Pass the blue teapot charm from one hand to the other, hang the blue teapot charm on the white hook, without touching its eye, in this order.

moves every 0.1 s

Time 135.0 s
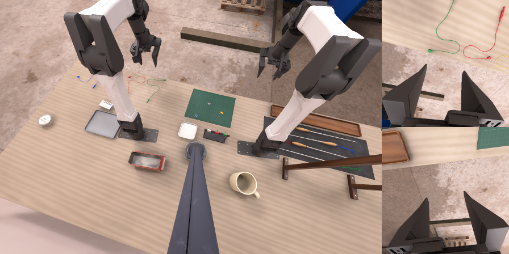C568 R598626365500600500401500514075 L450626385500600500401500513075

R500500500500500500460
R494501497500499500460
R484502494500497500460
R470502488500494500481
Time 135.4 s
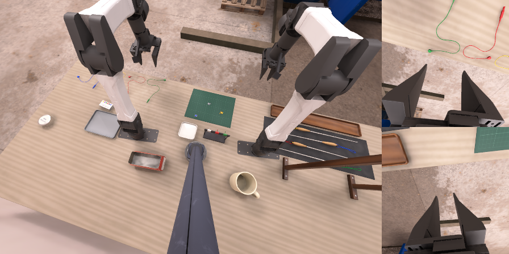C568 R594627363499600500401499511030 L450626385500600500401500513075

R456503484500491500500
R448505479500489500500
R446506477500489499500
R446506475500489499500
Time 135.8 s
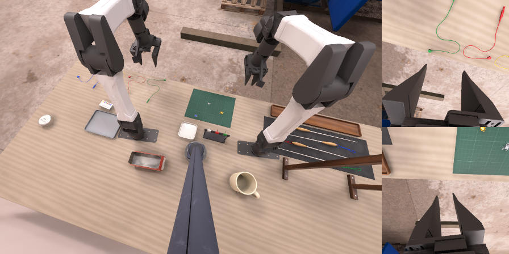C568 R575629356500600500400500497030 L450626385500600500401500513075

R446505476500489500500
R446505476500489500500
R446504477500489500500
R446505477500489499500
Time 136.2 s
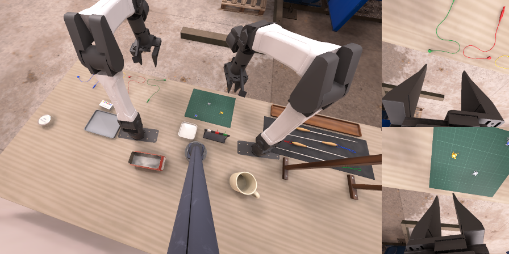C568 R554631347499600500402499482030 L450626385500600500401500513075

R446508478500489499500
R446512478500489500500
R446515478500489500500
R448518478500489500500
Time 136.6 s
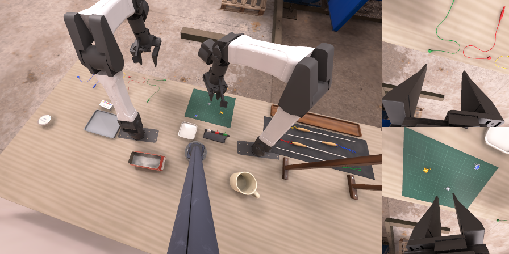C568 R534635339499600500406499467030 L450626385500600500401500513075

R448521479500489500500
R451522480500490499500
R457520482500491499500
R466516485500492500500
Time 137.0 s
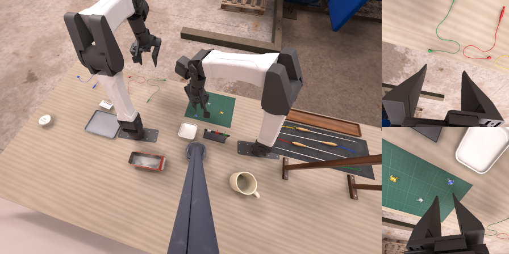C568 R517643332500600500411500455030 L450626385500600500401500513075

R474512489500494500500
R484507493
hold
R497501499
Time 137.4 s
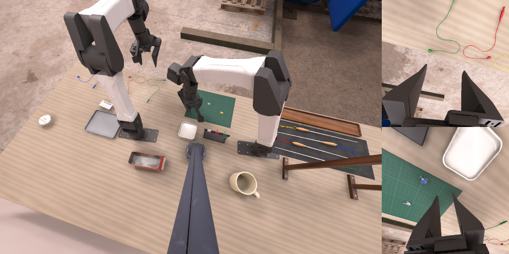C568 R512645329500600500413500451030 L450626385500600500401500513075

hold
hold
hold
R512502498500497500496
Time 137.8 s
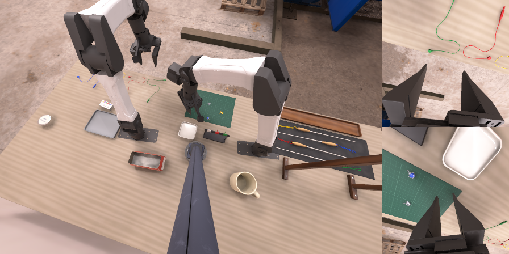C568 R512645329500600500413500451030 L450626385500600500401500513075

R524503496499495499500
R532502494498493498500
R533501494498493498500
R534502494497493499500
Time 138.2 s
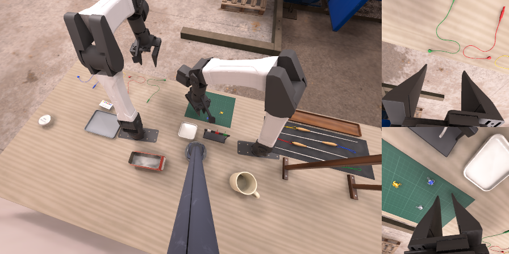C568 R523646327503600497417501444026 L450626385500600500401500513075

R533503494497493499500
R524508496498495499500
R514513498
R506514500
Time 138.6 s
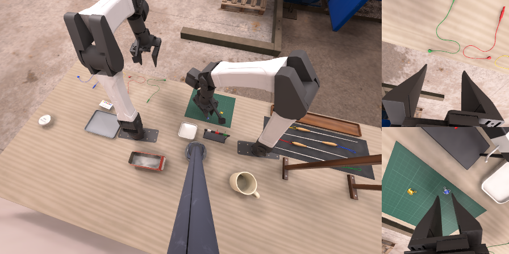C568 R532650326504600495421501439026 L450626385500600500401500513075

R502510500
R501506500
hold
hold
hold
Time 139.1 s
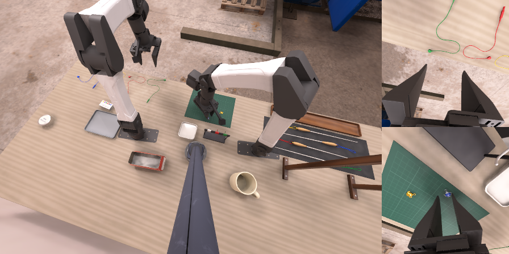C568 R532652326504600495421500439026 L450626385500600500401500513075

R499502497499499500500
R498502494498498501500
R498503495
R498504497
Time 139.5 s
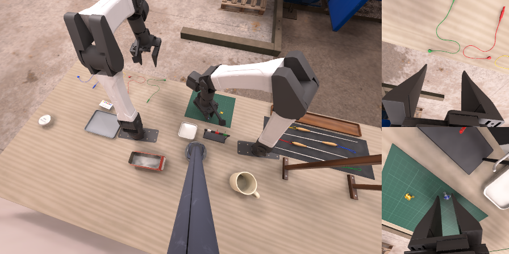C568 R532652324504600494421499438026 L450626385500600500401500513075

hold
R500501500500500500500
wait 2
R499502499
hold
R499503499
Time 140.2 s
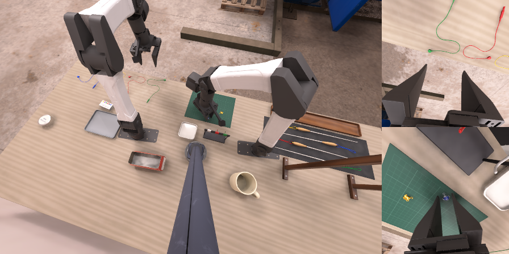C568 R531653324504600494422499438026 L450626385500600500401500513075

R500504499
R500503500500500500497
R500501500500500500496
R499501499500500500497
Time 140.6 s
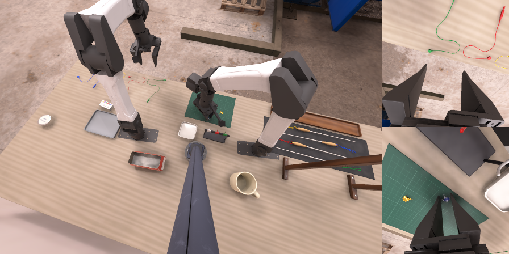C568 R532654324504600494422499438022 L450626385500600500401500513075

hold
R499501500500500500497
hold
R499501500500501501497
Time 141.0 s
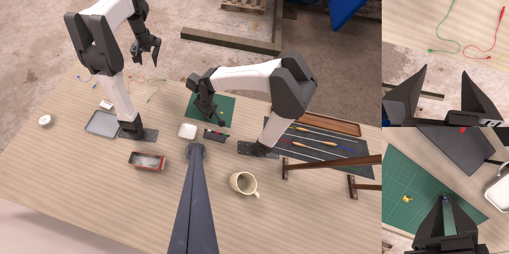C568 R532654324504600494422500438018 L450626385500600500401500513075

hold
hold
hold
R499490500 L508498496501504497500
R499477503501500501500 L517496491503508493460
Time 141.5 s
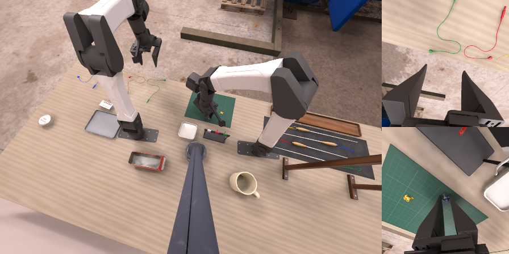C568 R532652324504600494421500438017 L452625385502600500401502516071

R497462510508498502500 L529493485505513487460
R496454518516496503500 L539490481507517484460
R496457526524495504500 L545489479508519482474
R495467528528494505500 L545489479508519482500
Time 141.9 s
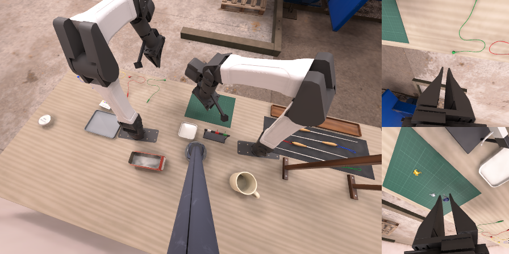C568 R530637332498599517424510435017 L467622378524597507410520538010

R494475528530493505500 L545488478508520481500
R493481526531493505500 L544488478507520481500
R494484524532493505500 L545489477508520482500
R495485523532494506500 L546490477508520482500
